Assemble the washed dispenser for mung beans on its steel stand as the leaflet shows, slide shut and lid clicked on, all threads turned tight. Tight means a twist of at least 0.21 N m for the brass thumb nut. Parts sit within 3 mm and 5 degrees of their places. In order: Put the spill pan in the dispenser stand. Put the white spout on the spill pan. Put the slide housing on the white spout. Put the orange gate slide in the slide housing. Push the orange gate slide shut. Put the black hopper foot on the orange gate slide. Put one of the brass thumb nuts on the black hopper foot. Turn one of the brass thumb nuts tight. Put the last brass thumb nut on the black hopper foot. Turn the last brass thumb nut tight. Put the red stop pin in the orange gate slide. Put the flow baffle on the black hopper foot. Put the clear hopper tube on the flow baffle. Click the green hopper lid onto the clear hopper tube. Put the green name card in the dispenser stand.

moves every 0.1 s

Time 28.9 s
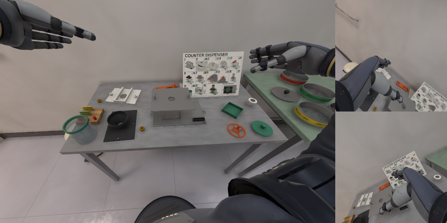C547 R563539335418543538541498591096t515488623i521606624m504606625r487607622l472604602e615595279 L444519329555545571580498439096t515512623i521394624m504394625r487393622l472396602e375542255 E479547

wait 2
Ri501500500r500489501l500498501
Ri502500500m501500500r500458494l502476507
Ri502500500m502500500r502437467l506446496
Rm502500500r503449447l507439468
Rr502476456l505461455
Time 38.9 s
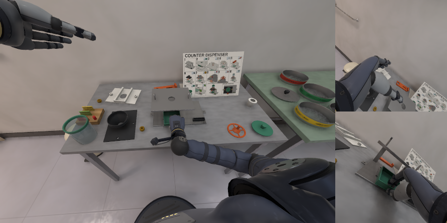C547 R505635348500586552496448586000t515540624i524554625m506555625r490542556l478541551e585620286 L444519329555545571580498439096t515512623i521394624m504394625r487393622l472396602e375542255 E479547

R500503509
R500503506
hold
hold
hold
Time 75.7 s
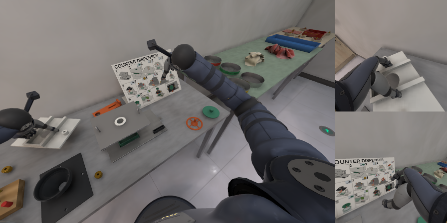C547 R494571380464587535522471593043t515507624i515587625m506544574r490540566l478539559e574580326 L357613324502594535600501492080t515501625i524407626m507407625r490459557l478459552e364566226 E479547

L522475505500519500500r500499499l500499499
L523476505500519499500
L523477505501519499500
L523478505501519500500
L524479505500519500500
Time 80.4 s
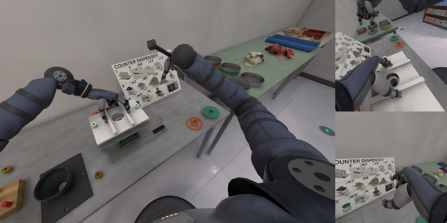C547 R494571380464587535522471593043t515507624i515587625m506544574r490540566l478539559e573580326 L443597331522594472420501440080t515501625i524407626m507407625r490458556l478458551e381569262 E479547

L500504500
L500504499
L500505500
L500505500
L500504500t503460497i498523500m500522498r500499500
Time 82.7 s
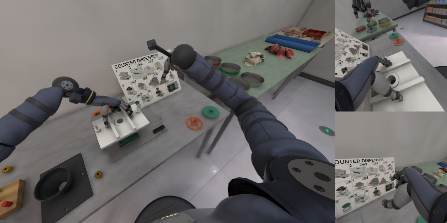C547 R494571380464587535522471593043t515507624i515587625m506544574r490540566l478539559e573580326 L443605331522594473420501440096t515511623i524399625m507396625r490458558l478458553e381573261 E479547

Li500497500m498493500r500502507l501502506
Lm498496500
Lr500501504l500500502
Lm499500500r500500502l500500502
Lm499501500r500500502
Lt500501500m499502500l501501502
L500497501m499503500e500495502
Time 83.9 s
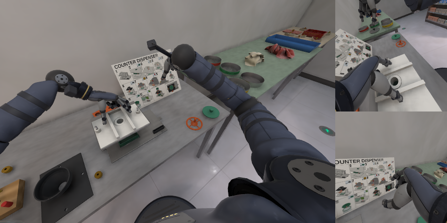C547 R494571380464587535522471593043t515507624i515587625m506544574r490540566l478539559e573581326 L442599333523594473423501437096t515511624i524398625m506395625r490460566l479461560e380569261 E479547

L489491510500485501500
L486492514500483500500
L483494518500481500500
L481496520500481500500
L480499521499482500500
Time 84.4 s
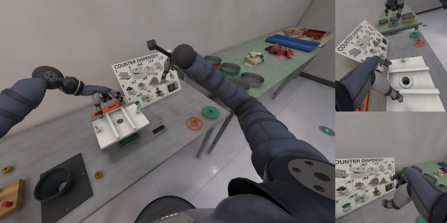C547 R494571380464587535522471593043t515507624i515587625m506544574r490540566l478539559e573581326 L434595341530594482447500415096t515511624i524398625m506395625r490460566l479461560e377566258 E479547

L479501522499482500500
L479502524500482500500e500495501
L479505525500482500500e501494503
L479507525500481501500
L480510524500481501500
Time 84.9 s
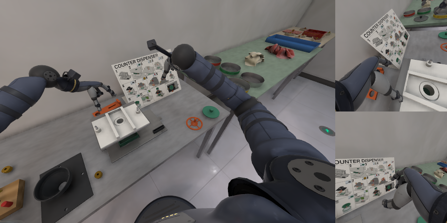C547 R494571380464587535522471593043t515507624i515587625m506544574r490540566l478539559e573580326 L422597355535593492480499402096t515511624i524398625m506395625r490460566l479461560e378564260 E479547

L481512524500482500500
L482515524500482500500
L484518524500481501500
L485520523501481502500
L486521522501482502500
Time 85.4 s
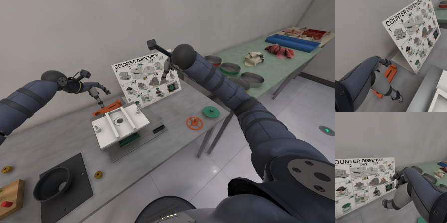C547 R494571380464587535522471593043t515507624i515587625m506544574r490540566l478539559e573580326 L412606369535594504515499401096t515511624i524398625m506395625r490460566l479461560e382565264 E479547

L486522520500482501500
L488523520501481501500
L489523519501481501500
L490523517501482501500e514504513
L491523515501482500500
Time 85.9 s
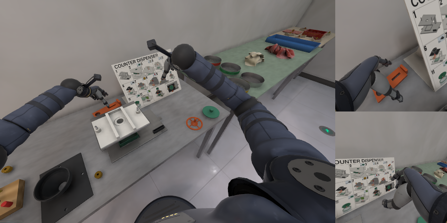C547 R494571380464587535522471593043t515507624i515587625m506544574r490540566l478539559e573580326 L406617379531594515545499411096t515511624i524398625m506395625r490460566l479461560e389569271 E479547

L493521513501482500500
L495520510500484500500
L497516507500487500500
L499512504501490500500
L501508502501494500500
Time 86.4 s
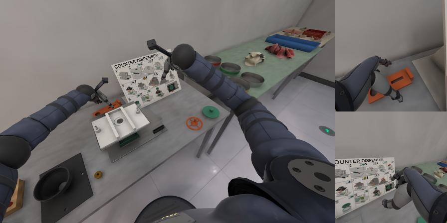C547 R494571380464587535522471593043t515507624i515587625m506544574r490540566l478539559e573580326 L402628385526593525570500429096t515511624i524398625m506395625r490460566l479461560e396572276 E479547

L500504501500497500500
L500501500
hold
hold
Lt500494501i500505500m500506500
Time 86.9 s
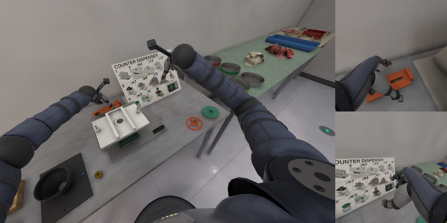C547 R494571380464587535522471593043t515507624i515587625m506544574r490540566l478539559e573580326 L402629386525593525572500430096t515511624i524398626m506396625r490460566l479461560e397573276 E479547

Lt500490501i500508500
Lt500494500m500506500
Lt500496500i500500499m500506501
Li500499499
Lt500494501m500503500l500500499
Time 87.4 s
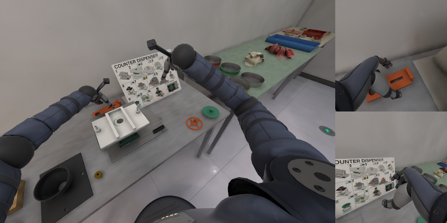C547 R494571380464587535522471593043t515507624i515587625m506544574r490540566l478539559e573580326 L402629386525593525572500430081t516501625i524405626m506405626r490460566l479461560e397573276 E479547

L500501500t499499500i500499500l500500499
L500503501t500497500i501500500m500501500
L501504501t500502500i500501500m500499500l500500501
L501504501l500500501
L501505501t500502500
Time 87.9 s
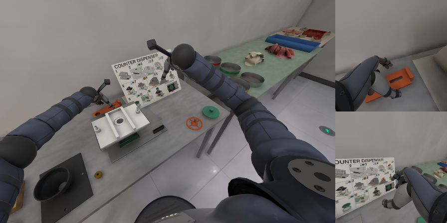C547 R494571380464587535522471593043t515507624i515587625m506544574r490540566l478539559e573580326 L403631386525594525572500430080t515501625i524406626m506405625r490460566l479461560e398574277 E479547

L501505500
L501505500
L501505501
L501505501
L501504501
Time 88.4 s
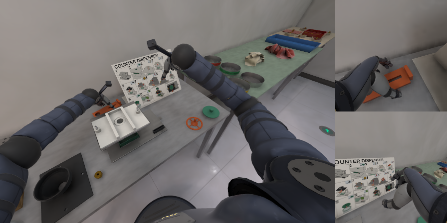C547 R494571380464587535522471593043t515507624i515587625m506544574r490540566l478539559e573580326 L403634386525593525572500430080t515501625i524406626m506405625r490460566l479461560e400575277 E479547

L500505500
L500505500
L501505500
L501504501
L501504501
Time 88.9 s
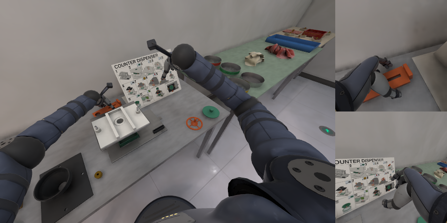C547 R494571380464587535522471593043t515507624i515587625m506544574r490540566l478539559e573580326 L403636387525594525572500430080t515501625i524406626m506405625r490460566l479461560e401576278 E479547

L501504501
L501505501
L501505501
L500504500
hold
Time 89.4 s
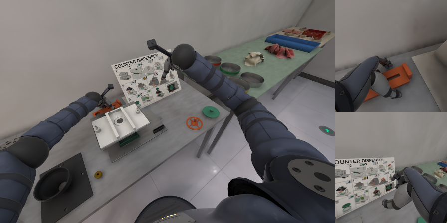C547 R494571380464587535522471593043t515507624i515587625m506544574r490540566l478539559e573580326 L404638387525593526572500430080t515501625i524406626m506405625r490460566l479461560e403578279 E479547

hold
L500504500499500500500m500501501
L500505500
hold
L501506499
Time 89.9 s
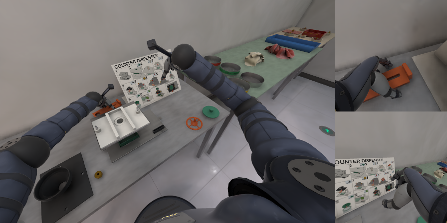C547 R494571380464587535522471593043t515507624i515587625m506544574r490540566l478539559e573580326 L403638388524594526572501431080t515501625i524406626m507406625r490460566l479461560e403578279 E479547

hold
hold
L500505500t500497500i500504500m499505500
L500503500
L500497499499502499500t500497500i500504500m499505500
L501490498499505499500t500497500i500504500m500505501
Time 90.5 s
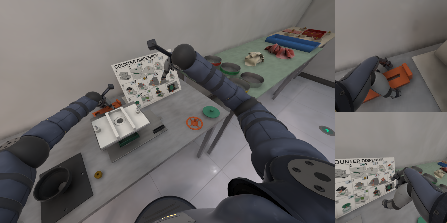C547 R494571380464587535522471593043t515507624i515587625m506544574r490540566l478539559e573580326 L404638387524594525571500430073t515498625i524410626m506410625r490460566l479461560e403577278 E479547

L501479495499509500500t500497500i500504500m500505501e485487494
L503471491500514500500i500504500m500505500
L505466486500517499500t500497500i500504500m500505500
L508464482499518499500i500504500m500505500
L512461479500519500500t500497500i500504500m500505500
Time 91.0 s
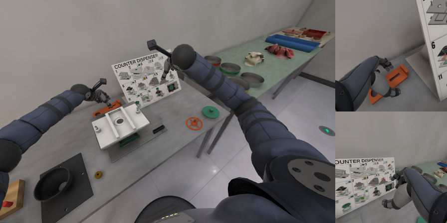C547 R494571380464587535522471593043t515507624i515587625m506544574r490540566l478539559e574581326 L406623381530594517551500414062t515494625i523416626m506417626r490460566l479461560e391571272 E479547

L516461476500519500500t500497500i500504500m500506500
L518463473500519500500t500497500i500505500m500506500e479484483
L521465472499519499500t500497500i500505500m500506500
L523468471499519499500t500497500i500505500m500506500
L526471471500519500500t500496500i500506500m500506500
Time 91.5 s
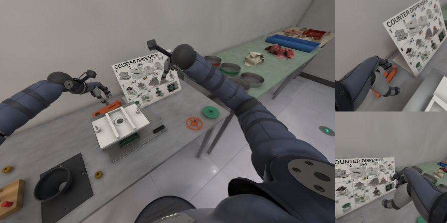C547 R494571380464587535522471593043t515507624i515587625m506544574r490540566l478539559e574581326 L417603366534594506517500402050t515490625i523423626m506426626r490460566l479461560e380564263 E479547

L528476469500519500500t500496500i500506500m500506500
L529479467499519499500t500496500i500506500m500506500
L530483466499519499500t500495500i500506500m500506500
L531486465499520500500t500495500i500506500m500506500e494495492
L530490463499520500500t500494500i500506500m500506500e494495492
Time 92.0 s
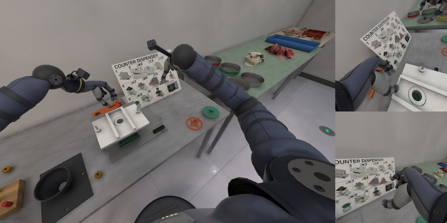C547 R494571380464587535522471593043t515507624i515587625m506544574r490540566l478539559e574581326 L433593348534594494481500402034t515483625i523433626m506436626r490460566l479461560e376561257 E479547

L530492462499519499500t500494500i500506500m500506500
L529496462500519499500t500493500i500506500m500506500
L528499461500519500500t500493500i500506500m500506500
L526502462499519500500t500493500i500506500m500506500
L524505463499519499500t500493499i500506499m500506499
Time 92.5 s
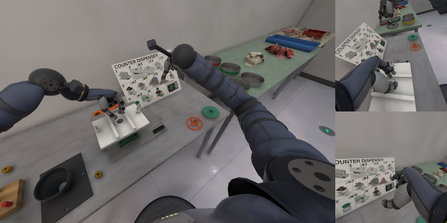C547 R494571380464587535522471593043t515507624i515587625m506544574r490540566l478539559e573580326 L448590327529594482448500415015t515474625i524442626m506445626r490460566l479461560e374562253 E479547

L521508466499518499500t500493499i500507499
L518511470499518500500t500494500i500506500e501506500
L514513478500517500500m500501500e502505502
L509514486500514500500t499496500e503507503
L505513492499511500500t499494500
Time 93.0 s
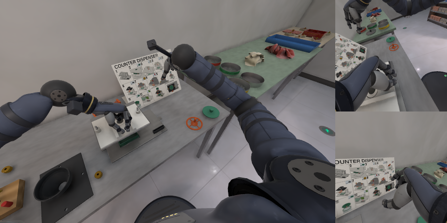C547 R494571380464587535522471593043t515507624i515587625m506544574r490540566l478539559e573580326 L457597312522594474424500435001t515466625i524449626m506449625r490460566l479461560e374566253 E479547

L502510496499508500500t500494500
L500506499t500494500
L500502500t500498500i500501500m500501500
Lt501489496i499505498m500505498r500500499l500500499
Lt502480492i497510496m499510495r500500497l500500497
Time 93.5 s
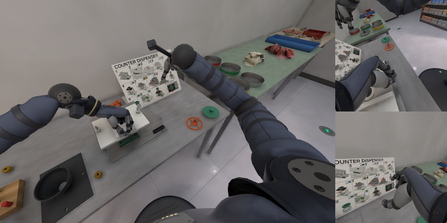C547 R494571380464587535522471593043t515507624i515587625m506544574r490540566l478539559e573580326 L457600311520594472419499441000t515460625i524449626m506449625r490460566l479461560e375568254 E479547

Lt503474488i496512494m499512493l501500497
Lt503480491i498508496m499508495r500500497l501499497
Lt503486494i500504498m500505497r500500497l501499497
Lt503491496i501501499m501502499l500500498
L497496503500498500500t501498498i500498500m500498500
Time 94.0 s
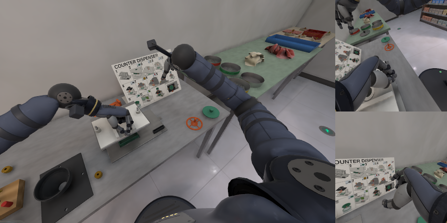C547 R494571380464587535522471593043t515507624i515587625m506544574r490540566l478539559e573580326 L457600311520594472419499441000t515456623i524451625m505451625r490460561l479460555e375568254 E479547

L492491507501494499500t499518502i503481503m500479503r500500502l500500502
L486486512501490499500t499539502i502460502m500463502r500500504l500500503
L480482518500486500500t500543501i500461500m501461500l500500503
L477482523500483500500i498476498
L476485526501482500500t501513499i498489498m501488499r500500502l500500502
